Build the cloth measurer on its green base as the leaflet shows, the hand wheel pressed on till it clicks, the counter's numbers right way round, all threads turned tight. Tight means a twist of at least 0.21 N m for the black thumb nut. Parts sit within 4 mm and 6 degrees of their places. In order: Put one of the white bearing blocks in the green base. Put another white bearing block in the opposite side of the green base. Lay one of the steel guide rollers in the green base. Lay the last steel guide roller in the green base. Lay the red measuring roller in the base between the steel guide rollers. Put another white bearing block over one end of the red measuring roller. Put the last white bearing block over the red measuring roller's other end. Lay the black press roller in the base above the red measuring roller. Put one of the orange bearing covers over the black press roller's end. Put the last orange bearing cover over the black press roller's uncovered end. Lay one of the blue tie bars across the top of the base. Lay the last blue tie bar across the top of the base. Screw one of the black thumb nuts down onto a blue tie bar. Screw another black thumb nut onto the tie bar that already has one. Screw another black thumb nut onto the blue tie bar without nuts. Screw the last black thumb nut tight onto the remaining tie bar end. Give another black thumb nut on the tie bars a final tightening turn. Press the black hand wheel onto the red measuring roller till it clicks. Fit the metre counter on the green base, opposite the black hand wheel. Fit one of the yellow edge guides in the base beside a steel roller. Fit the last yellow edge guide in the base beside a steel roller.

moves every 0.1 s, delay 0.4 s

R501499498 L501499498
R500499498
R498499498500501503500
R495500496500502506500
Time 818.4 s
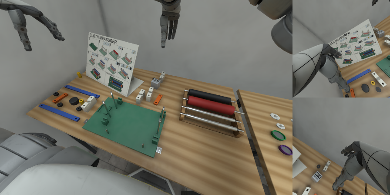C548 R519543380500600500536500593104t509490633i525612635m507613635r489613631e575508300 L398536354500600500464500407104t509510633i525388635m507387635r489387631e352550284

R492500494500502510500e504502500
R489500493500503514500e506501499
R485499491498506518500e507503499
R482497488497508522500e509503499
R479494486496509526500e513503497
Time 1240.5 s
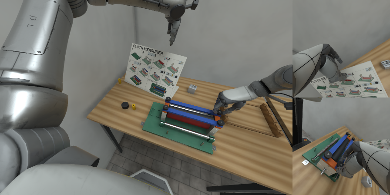C548 R584601316500600500402500522009t516534634i518569635m507548568r489546560e645530237 L533551402500600500465500406024t514477634i516421636m507453580r489457571e442498339

R500499501501522499500t505538482
R501499501500523499500t505538482
R501499501500516500500t505538482
Rt505538482
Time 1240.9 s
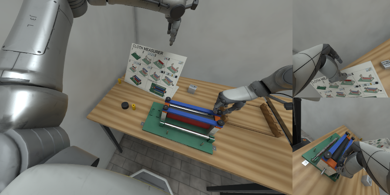C548 R584601316500600500405500530009t516534633i518569635m507548568r489546560e645529234 L533551402500600500465500406024t514477634i516421636m507453580r489457571e442498339

Rt505538482
Rt505538482
R501499501501501499500t505538482
R502499501501509499500t505538482
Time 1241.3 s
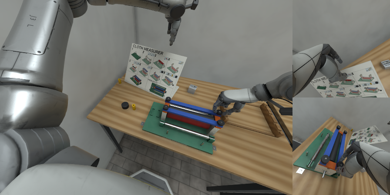C547 R584601316500600499415501553009t516534633i518569635m507548568r489546560e646527230 L533551402500600500465500406024t514477634i516421636m507453580r489457571e442498339

R502499501500518499500t505538482
R502499501500522499500t505538482e500496493
R502499501501523499500t505538482
R502499501501516500500t505538482
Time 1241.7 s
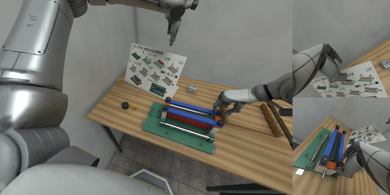C548 R584601316500600500418500558009t516534633i518569635m507548568r489546560e646527229 L533551402500600500465500406024t514477634i516421636m507453580r489457571e442498339

Rt505538482
Rt505538482
Rt505538482
R499499499500500500500t505538482
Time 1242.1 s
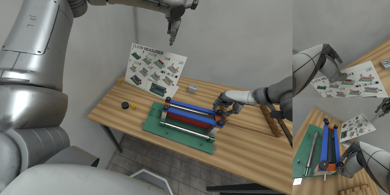C548 R584600316500600500438500578008t516534633i518568635m507548568r489546560e646526226 L533550402500600500465500406024t514477634i516421636m507453580r489457571e443498339

Rt505538482
R500499500t506538482
Rt506538482
R499499499500500500500t506538482
Rt506538482
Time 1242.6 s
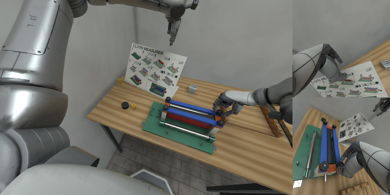C548 R583601316499600500438500578008t516534633i518568635m507548568r489546560e646526225 L533551402500600500465500406024t514477634i516421636m507453580r489457571e442498339

Rt506538482
Rt506538482i507461479
Rt506538482
R499499499500500500500t506538482
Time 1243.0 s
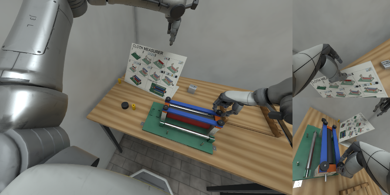C548 R583601315499600500438500578008t516534633i518567635m507548568r489546560e646526225 L533551402500600500465500406024t514477634i516421636m507453580r489457571e442498339

Rt506538482
Rt506538482
Rt506538482
Rt504526490i505473489
Rt501506498i501493498
Rt500499500i501500500
Ri501500500
Ri501500500
Rt500500499i500500499
Rt500497500i500503500
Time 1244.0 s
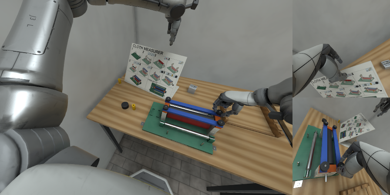C548 R583600315499600499437500578010t516532634i516568635m507548568r489546560e646526225 L533551402500600500465500406024t514477634i516421636m507453580r489457571e442498339

Rt499492500i499508500m500499504r500498504
Ri499510500m500498507r500497507
Ri499506500m499498508r500497507
R499499500500497499500i500501500m499500507r500499506
R501499501500483498500i500498500r500500504
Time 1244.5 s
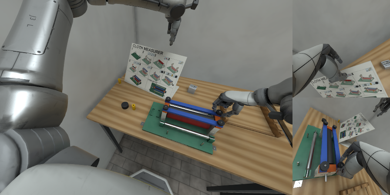C548 R583600315499600499437500578014t515530633i517572635m507548568r489546560e646526225 L533551402500600500465500406024t514477634i516421636m507453580r489457571e442498339

R503499502500469498500m500501503r500501503e499505517
R502499502500460500500
R499499500500455501500r500500501
R497498499500453501500
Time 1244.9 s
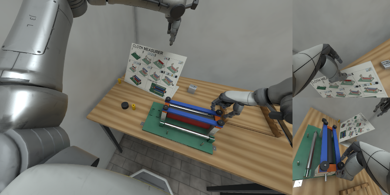C548 R584601315500600499433501575023t514523634i517579635m507546578r489543569e646526227 L533551402500600500465500406024t514477634i516421636m507453580r489457571e442498339

R497498499499452500500
R498499499499452499500e487514547
R498499499499454499500
R498498499499469500500
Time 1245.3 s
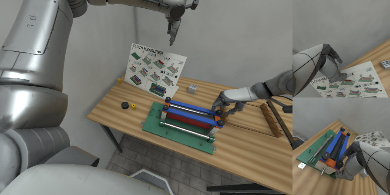C548 R585601316501600501403500523023t514523634i517578635m507547580r489543571e645531238 L533551402500600500465500406024t514477634i516421636m507453580r489457571e442498338

hold
R500499499499498499500
hold
R499500499
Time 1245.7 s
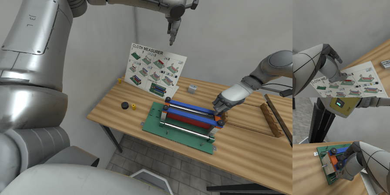C548 R584600316499600501410500457023t514523634i517578635m507547580r489543571e640536252 L533551402500600500465500406024t514477634i516421636m507453580r489457571e442498338

R498501499500499499500
R498501499500498499500
hold
hold
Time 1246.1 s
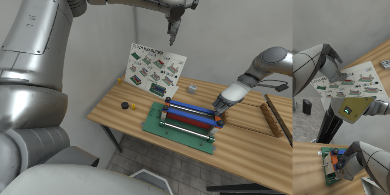C548 R584600316500600500412500452023t514523634i517578635m507547580r489543571e640536254 L533550402500600500465500406024t514477634i516421636m507453580r489457571e442498338

Ri499500500
Rt501503500i500497500
Ri500496500
hold
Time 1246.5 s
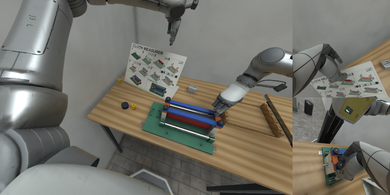C548 R584601316501600500413501451023t514523634i516578635m507547580r489543571e640537254 L533551402500600500465500406024t514477634i516421636m507453580r489457571e442498338

Rt501502500i500496500
Rt500502501i499496500
Rt500502501
Rt500503500i500496500
Rt501505500i501495500
Rt501505500i500498500
